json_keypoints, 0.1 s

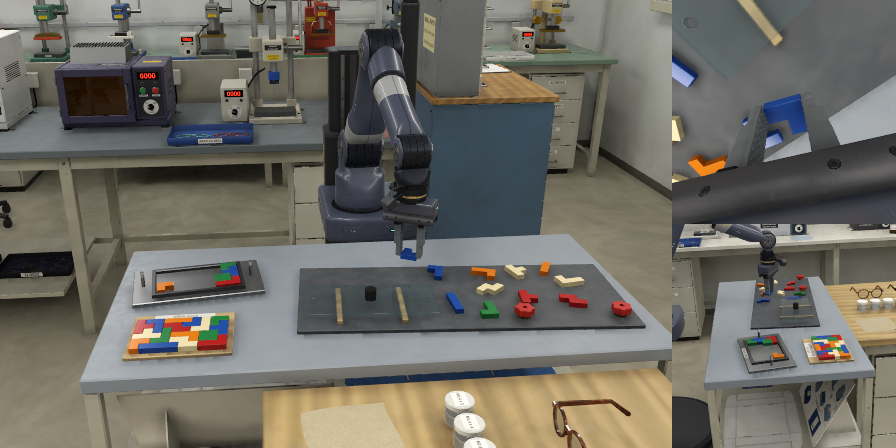R 569 40 87, 0 0 -100, -46 -89 0, 35. Base. Camera 1923 -259 716, -92 9 -38, 10 99 0
{"arm": {"points": [569.4, 39.4, 206.6, 581.9, 63.9, 86.6, 556.7, 15.5, 86.5]}, "base": [0.0, 0.0, 0.000]}

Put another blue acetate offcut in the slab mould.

{"arm": {"points": [555.6, -26.0, 206.9, 559.1, -1.2, 86.9, 551.3, -50.3, 86.9]}, "base": [-0.1, 0.2, 0.000]}
